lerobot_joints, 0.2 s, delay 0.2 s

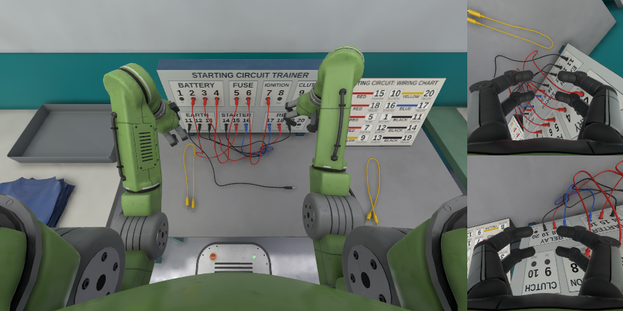R joints 4 -23 96 55 61 -149 -20, 513 -226 1095, 26 -2 -96, 21 98 4, 32, tips 19 -24 131, 18 24 131, -18 24 131, -18 -24 131. L joints 1 -32 91 73 125 148 -32, 487 186 1092, 34 -7 -94, 85 45 27, 33, tips 19 25 131, 18 -24 131, -18 -24 131, -18 24 131. Torso joints 760. Base. Head 0 60. Camera 96 0 1590, 50 0 -87, 0 -100 0
{"right_j1.pos": 3.6, "right_j2.pos": -22.5, "right_j3.pos": 95.6, "right_j4.pos": 55.4, "right_j5.pos": 60.9, "right_j6.pos": -149.3, "right_j7.pos": -19.9, "right_grip.pos": 26, "right_thumb_x.pos": 18.8, "right_thumb_y.pos": -24.2, "right_thumb_z.pos": 130.8, "right_index_x.pos": 18.4, "right_index_y.pos": 24.3, "right_index_z.pos": 130.7, "right_middle_x.pos": -18.4, "right_middle_y.pos": 24.2, "right_middle_z.pos": 130.6, "right_ring_x.pos": -18.4, "right_ring_y.pos": -24.4, "right_ring_z.pos": 130.8, "left_j1.pos": 1.1, "left_j2.pos": -32.2, "left_j3.pos": 91.2, "left_j4.pos": 73.5, "left_j5.pos": 124.6, "left_j6.pos": 147.8, "left_j7.pos": -32.5, "left_grip.pos": 26, "left_thumb_x.pos": 18.8, "left_thumb_y.pos": 24.8, "left_thumb_z.pos": 130.8, "left_index_x.pos": 18.4, "left_index_y.pos": -24.4, "left_index_z.pos": 130.8, "left_middle_x.pos": -18.4, "left_middle_y.pos": -24.3, "left_middle_z.pos": 130.7, "left_ring_x.pos": -18.4, "left_ring_y.pos": 24.2, "left_ring_z.pos": 130.6, "t1.pos": 760.1, "forward.pos": 0.0, "left.pos": 0.0, "turn_left.pos": 0.0, "pan.pos": 0.0, "tilt.pos": 60.0}

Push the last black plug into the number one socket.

{"right_j1.pos": 17.3, "right_j2.pos": -10.7, "right_j3.pos": 87.1, "right_j4.pos": 43.1, "right_j5.pos": 62.3, "right_j6.pos": -150.3, "right_j7.pos": -28.4, "right_grip.pos": 26, "right_thumb_x.pos": 18.8, "right_thumb_y.pos": -24.1, "right_thumb_z.pos": 130.8, "right_index_x.pos": 18.4, "right_index_y.pos": 24.4, "right_index_z.pos": 130.7, "right_middle_x.pos": -18.4, "right_middle_y.pos": 24.3, "right_middle_z.pos": 130.5, "right_ring_x.pos": -18.4, "right_ring_y.pos": -24.3, "right_ring_z.pos": 130.7, "left_j1.pos": -15.4, "left_j2.pos": -31.1, "left_j3.pos": 90.6, "left_j4.pos": 66.3, "left_j5.pos": 117.2, "left_j6.pos": 155.9, "left_j7.pos": -30.9, "left_grip.pos": 26, "left_thumb_x.pos": 18.8, "left_thumb_y.pos": 24.7, "left_thumb_z.pos": 130.8, "left_index_x.pos": 18.4, "left_index_y.pos": -23.9, "left_index_z.pos": 130.7, "left_middle_x.pos": -18.4, "left_middle_y.pos": -24.0, "left_middle_z.pos": 130.5, "left_ring_x.pos": -18.4, "left_ring_y.pos": 23.8, "left_ring_z.pos": 131.0, "t1.pos": 760.7, "forward.pos": 0.0, "left.pos": 0.1, "turn_left.pos": 0.0, "pan.pos": 0.1, "tilt.pos": 60.0}
